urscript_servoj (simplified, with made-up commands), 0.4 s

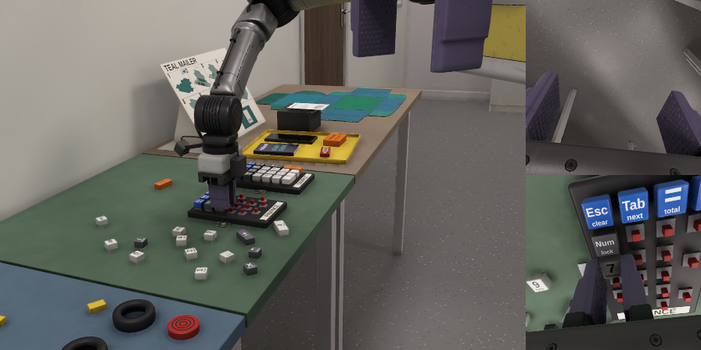R joints 77 71 -119 111 68 -54 -86, 377 -410 801, 1 0 -100, -71 -70 -1, 17. L joints 102 51 -85 125 105 -97 76, 402 199 1155, 0 0 -100, 0 -100 0, 94. Torso joints 363. Camera 677 563 1207, -35 -88 -33, -92 38 -4
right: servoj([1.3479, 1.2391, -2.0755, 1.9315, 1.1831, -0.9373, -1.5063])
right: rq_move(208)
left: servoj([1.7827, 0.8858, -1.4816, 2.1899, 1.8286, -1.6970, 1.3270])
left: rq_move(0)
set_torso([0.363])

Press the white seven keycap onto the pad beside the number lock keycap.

right: servoj([1.3117, 1.2149, -2.0827, 1.9095, 1.1682, -0.9072, -1.4894])
right: rq_move(227)
left: servoj([1.7847, 0.8914, -1.4808, 2.1932, 1.8320, -1.7005, 1.3251])
set_torso([0.362])
